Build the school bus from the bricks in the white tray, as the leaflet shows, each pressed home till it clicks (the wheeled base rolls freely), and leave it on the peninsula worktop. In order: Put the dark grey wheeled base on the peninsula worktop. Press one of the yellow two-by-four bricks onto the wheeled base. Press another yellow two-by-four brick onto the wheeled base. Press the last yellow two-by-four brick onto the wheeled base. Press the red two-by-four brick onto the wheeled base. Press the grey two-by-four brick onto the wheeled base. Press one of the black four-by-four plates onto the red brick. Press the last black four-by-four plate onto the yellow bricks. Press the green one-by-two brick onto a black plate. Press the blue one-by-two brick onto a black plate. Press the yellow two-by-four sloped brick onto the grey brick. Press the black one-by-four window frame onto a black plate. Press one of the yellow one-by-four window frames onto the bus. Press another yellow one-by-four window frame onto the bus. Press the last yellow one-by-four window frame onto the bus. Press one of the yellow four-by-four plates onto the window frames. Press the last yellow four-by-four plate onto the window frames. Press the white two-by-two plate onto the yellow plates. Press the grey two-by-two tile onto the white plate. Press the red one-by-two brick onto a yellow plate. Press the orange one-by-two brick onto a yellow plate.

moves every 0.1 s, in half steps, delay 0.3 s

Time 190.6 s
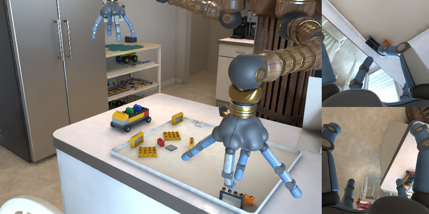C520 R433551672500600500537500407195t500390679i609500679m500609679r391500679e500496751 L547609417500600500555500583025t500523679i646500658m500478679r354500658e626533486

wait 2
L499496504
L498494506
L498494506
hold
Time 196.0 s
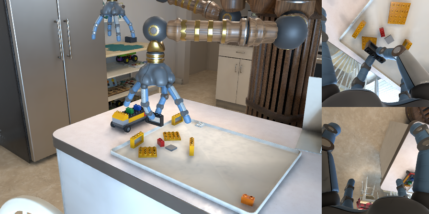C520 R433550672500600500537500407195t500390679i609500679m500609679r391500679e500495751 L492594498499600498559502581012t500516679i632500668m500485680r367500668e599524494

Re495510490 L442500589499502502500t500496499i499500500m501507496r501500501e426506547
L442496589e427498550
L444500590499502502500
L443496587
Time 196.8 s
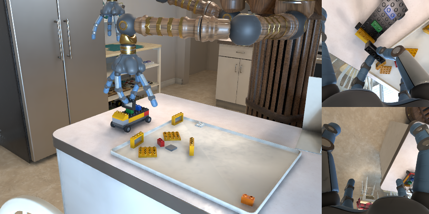C520 R433551672500600500537500407195t500390679i609500679m500609679r391500679e501496751 L465595538499600498561503579012t500516680i631500668m500485679r368500669e570525512

hold
L505500496500500500500
hold
hold
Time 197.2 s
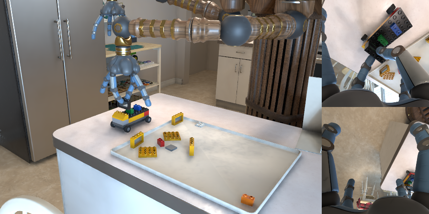C520 R433551672500600500537500407195t500390679i609500679m500609679r391500679e501495751 L461598544498600498562503579011t500516680i631500668m499485679r368500668e564526518

hold
hold
hold
hold
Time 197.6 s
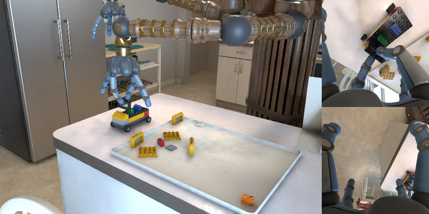C520 R433551672500600500537500407195t500390679i609500679m500609679r391500679e501496751 L461598544498600498562503579011t500516680i631500668m499485679r369500668e564526518

hold
L505498496
hold
L505498496
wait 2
L501504498502500497500
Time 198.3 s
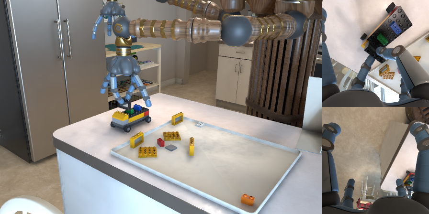C520 R433551672500600500537500407195t500390679i609500679m500609679r391500679e501496751 L461598544498600498562503579011t500516680i631500668m499485679r369500668e564526518

L500510500506502494500
L502516501506502494500
L503522499
L503518499
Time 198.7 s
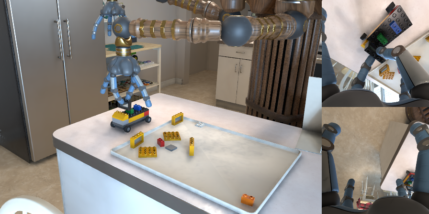C520 R433551672500600500537500407195t500390679i609500679m500609679r391500679e501496751 L461598543499600498562502579011t500516680i631500668m499485679r369500668e564527518

L503510499
L503504499
L501504498
hold
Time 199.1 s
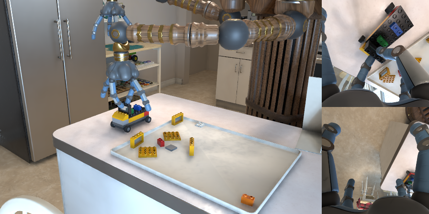C520 R433551672500600500537500407195t500390679i609500679m500609679r391500679e501496751 L461602543502600501563498578011t500516680i631500668m499485679r369500668e562530520

hold
L504500498
hold
L503500499
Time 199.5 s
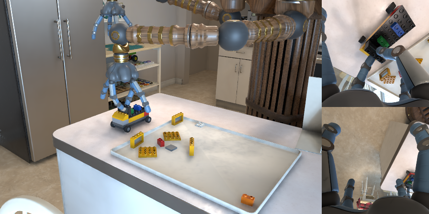C520 R433551672500600500537500407195t500390679i609500679m500609679r391500679e501496751 L461604543502600501562498578011t500516680i631500668m499485679r369500668e562530520

L503500499
L504500501
L504500501
L503500499
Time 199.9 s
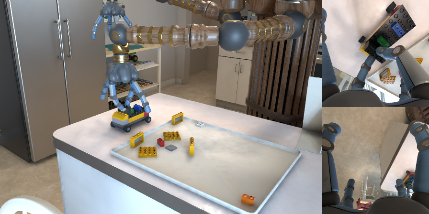C520 R433551672500600500537500407195t500390679i609500679m500609679r391500679e501496751 L461604543502600501562498578011t500516680i631500668m499485679r369500668e562531520

hold
hold
hold
Lt500488494i501500500m501516491r499500500
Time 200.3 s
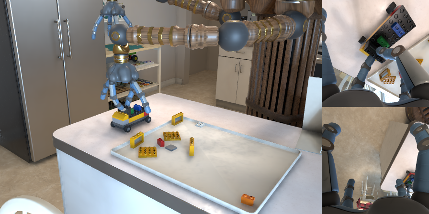C520 R433551672500600500537500407195t500390679i609500679m500609679r391500679e501496751 L461604543502600501562498578011t500516679i631500668m500485679r369500668e562531520

Lt500479487i499500501m501529480r501500501
Lt500470478i495500503m500542466r506500504
Lt500470478i492500505r508500505
L504502501t500471479i492500505m500542466r508500505
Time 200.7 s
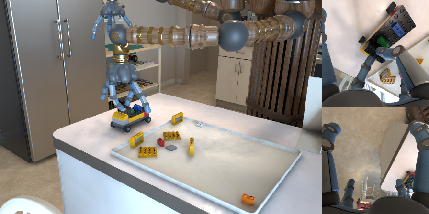C520 R433551672500600500537500407195t500390679i609500679m500609679r391500679e501496751 L461605543502600501562498578011t500515679i632500668m500485679r368500668e562531520

L504508501i492500504r507500504
L503514499i492500504r505500503
L503518499
L503518499t500472480i496500502r503500501
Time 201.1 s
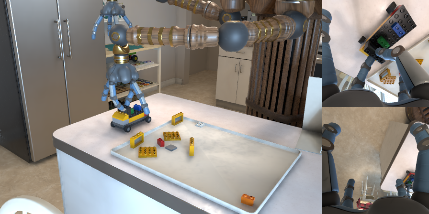C520 R433551672500600500537500407195t500390679i609500679m500609679r391500679e501496751 L461605543502600501562498578008t500513678i624500673m500485679r376500674e562531520

L504516498e493502507
L504512498e493500507
L504506498r503500501e493504507
L504500498e493506507
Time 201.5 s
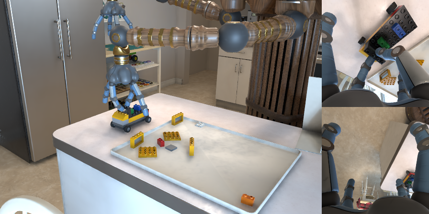C520 R433551672500600500537500407195t500390679i609500679m500609679r391500679e500496751 L461606543501600501562498578008t500513678i617500677m500486678r381500676e562532520

L503498499
L504496501
hold
hold
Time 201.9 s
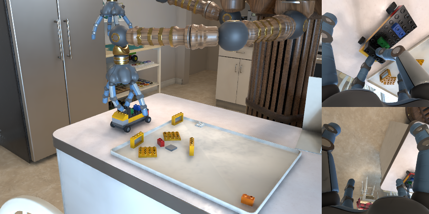C520 R433551672500600500537500407195t500390679i609500679m500609679r391500679e500496751 L461606543502600501563498578008t500514678i616500677m500486679r384500677e562531520

hold
hold
Lt500485491m500523486
Lt500499500m500501500
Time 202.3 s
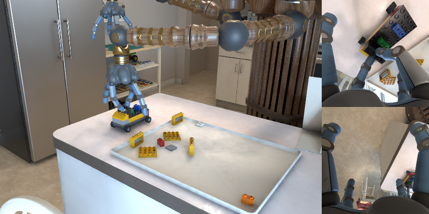C520 R433551672500600500537500407195t500390679i609500679m500609679r391500679e501495751 L461606543502600501562498578008t500514678i616500677m499486679r384500677e562531520

Lt500501500m500499500
Lt500501499m500499499
Lt500501499m500499499
Lt500502499m500498499
Lt500505500i512500494m500495500r487500494
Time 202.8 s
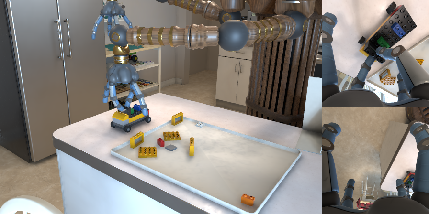C520 R433551672500600500537500407195t500390679i609500679m500609679r391500679e501495751 L461605543502600501562498578012t500515679i616500677m499484680r384500677e562531520

Li517500491m500496500r480500489
Li517500490r481500489
Li516500489r486500490
Li513500490r489500491
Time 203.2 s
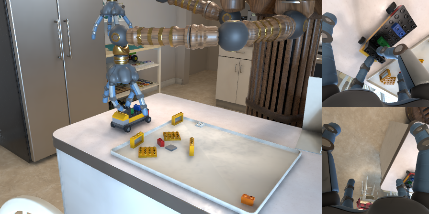C520 R433551672500600500537500407195t500390679i609500679m500609679r391500679e501495751 L461606543502600501562498578018t500519678i619500676m499481679r381500676e562531520

Li509500492r495500496
Li505500496r491500492
Lr495500496
Li501500499r497500497
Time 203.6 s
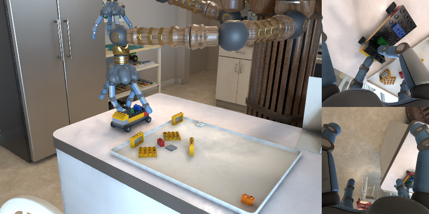C520 R433551672500600500537500407195t500390679i609500679m500609679r391500679e501495751 L461605543502600501562498578023t500521679i641500662m499479679r361500664e562531520

L503486499
L503462499i501500499r498500498
L507450493500506500500t500501500i504500496m501499500
L511456479500520500500r496500496
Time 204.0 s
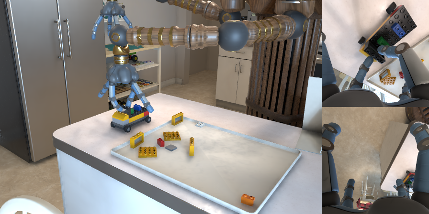C520 R433551672500600500537500407195t500390679i609500679m500609679r391500679e501495751 L461606543502600501562498578023t500521679i646500658m499479679r355500659e562531520

L516474468500530500500
Re495504490 L517490463500534500500i504500496m500499500e508494491
L517498463500536500500r496500496e507496493
L517498463500538500500
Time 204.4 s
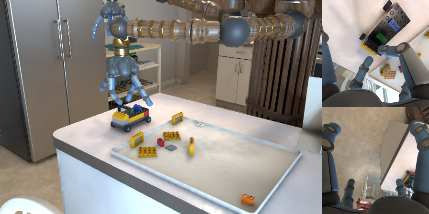C520 R433551672500600500537500407195t500390679i609500679m500609679r391500679e501495751 L462597541502600501568498573025t500522679i643500660m500478679r356500660e563527519

L518500464500536500500
L518500464499536502500
L518500464499536502500
L517500463500536500500
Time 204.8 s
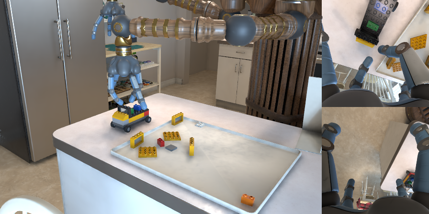C520 R433551672500600500537500407195t500390679i609500679m500609679r391500679e501495751 L464596534502600500583498555026t500522679i643500660m500477679r357500660e567526515

L517500463500536500500e506500494
L518500464500534500500e510500492
Re495502490 L518498464500534500500e509502494
L517500466500536500500e506506494
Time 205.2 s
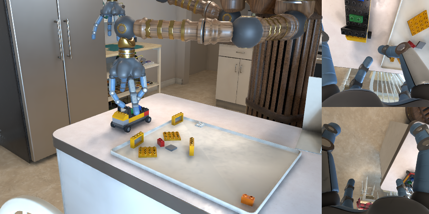C520 R433551672500600500537500407195t500390679i609500679m500609679r391500679e501495751 L468596526501600500596499529026t500522679i643500660m500477679r357500660e572527511

Re492512487 L518500464500536500500e509506494
L517500463500536500500e508500495
L516502465500536500500
L516496465500536500500
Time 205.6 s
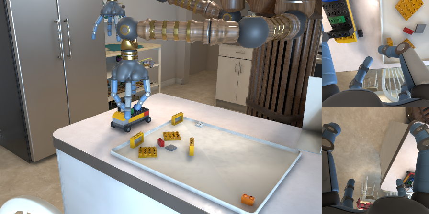C520 R433551672500600500537500407195t500390679i609500679m500609679r391500679e501495752 L471597518501600500600499502026t500522679i643500660m500477679r357500660e576526508

L518502464500536500500
L517510466502534501500
L514522471502528501500
L511536479499520502500
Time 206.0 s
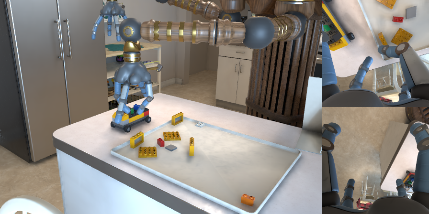C520 R433551672500600500537500407195t500390679i609500679m500609679r391500679e501496751 L474597509501600500595499470026t500522679i643500660m500477679r357500660e579526505

L507544490499512502500e493520503
L504544498
L503530499
hold
